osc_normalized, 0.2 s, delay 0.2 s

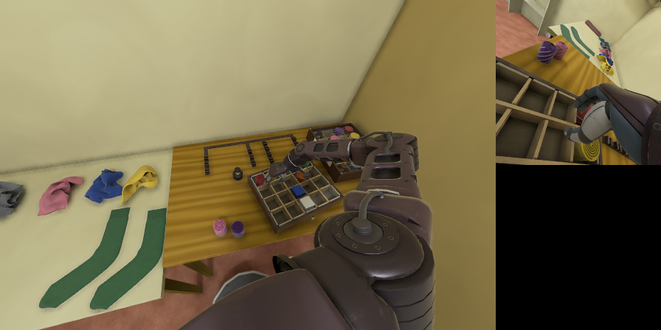R 397 -353 924, 0 0 -100, 44 90 0, 37, tips 13 16 104, 20 65 105, 5 65 105, -8 34 55, -18 33 49. Base. Camera 115 -43 1546, 54 -32 -78, -52 -85 0

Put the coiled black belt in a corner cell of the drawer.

[0.298, 0.159, -0.002, 0.001, 0.000, -0.187, -0.06, 0.000, 0.000, 0.000, 0.000, 0.000, 0.000, 0.000, 0.000, 0.000, 0.000, 0.000, 0.000, 0.000, 0.000, 0.000, 0.000, 0.000, 0.000]
